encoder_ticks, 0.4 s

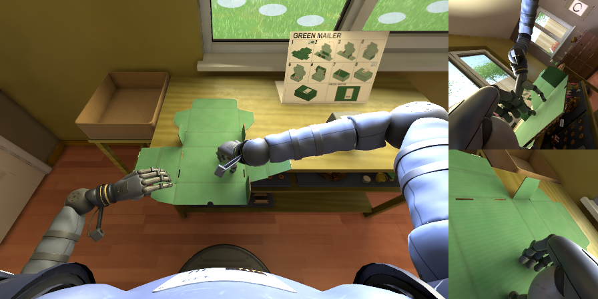R joints 80 29 -112 113 32 -53 75, 459 -9 17, 0 1 -100, 83 56 1, 45, tips 15 18 124, 21 79 126, 4 78 125, -12 80 122, -27 82 109. L joints -21 33 8 106 120 -68 -107, 364 203 34, 41 -66 -64, -3 69 -73, 52, tips 15 -13 124, 21 -80 125, 4 -80 125, -12 -80 122, -28 -82 109. Torso joints 604. Base. Head 0 54. Camera 121 1 585, 58 0 -81, 0 -100 0
2963,2380,769,3339,2410,1450,2902,45,15,18,124,21,79,126,4,78,125,-12,80,122,-27,82,109,1805,2420,2144,3257,3417,1276,833,52,15,-13,124,21,-80,125,4,-80,125,-12,-80,122,-28,-82,109,604,0,0,2048,2049,2667

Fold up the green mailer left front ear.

2956,2376,762,3330,2410,1452,2900,49,15,16,125,21,79,126,4,79,125,-12,80,122,-27,81,109,1835,2449,2101,3371,3351,1347,966,50,15,-15,124,21,-80,125,4,-79,126,-12,-80,122,-27,-81,109,603,0,0,2048,2049,2667
